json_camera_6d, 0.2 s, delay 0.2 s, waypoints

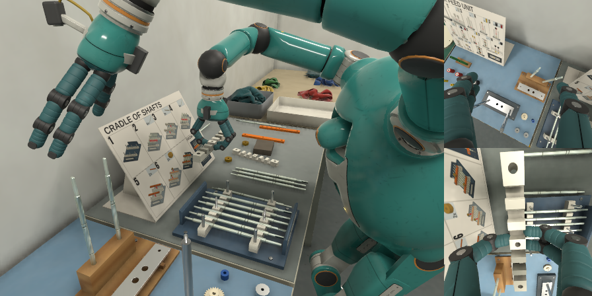R -27 -1 843, -1 90 44, 93 18 -33, 16, tips 0 -18 129, 12 16 130, -12 16 130. L -198 -36 403, -52 79 33, 1 -39 92, 126, tips 0 75 146, 12 -74 146, -12 -74 146. Base. Camera 554, 1 -90 -43
{"right": {"position": [-0.027, -0.001, 0.843], "rotation": [0.373, -0.402, 0.836, 0.928, 0.176, -0.330], "gripper": 0.016, "thumb": [0.000, -0.018, 0.129], "index": [0.012, 0.016, 0.130], "middle": [-0.012, 0.016, 0.130]}, "left": {"position": [-0.198, -0.036, 0.403], "rotation": [-0.854, -0.482, -0.196, 0.007, -0.387, 0.922], "gripper": 0.126, "thumb": [0.000, 0.075, 0.146], "index": [0.012, -0.074, 0.146], "middle": [-0.012, -0.074, 0.146]}, "base": [0.000, 0.000, 0.000]}

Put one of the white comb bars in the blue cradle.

{"right": {"position": [-0.021, 0.082, 0.826], "rotation": [0.367, -0.413, 0.834, 0.930, 0.181, -0.319], "gripper": 0.002, "thumb": [0.000, 0.000, 0.117], "index": [0.012, 0.001, 0.122], "middle": [-0.012, 0.000, 0.121]}, "left": {"position": [-0.197, -0.036, 0.402], "rotation": [-0.854, -0.483, -0.196, 0.007, -0.388, 0.922], "gripper": 0.126, "thumb": [0.000, 0.075, 0.146], "index": [0.012, -0.074, 0.146], "middle": [-0.012, -0.074, 0.147]}, "base": [0.000, 0.000, 0.000]}
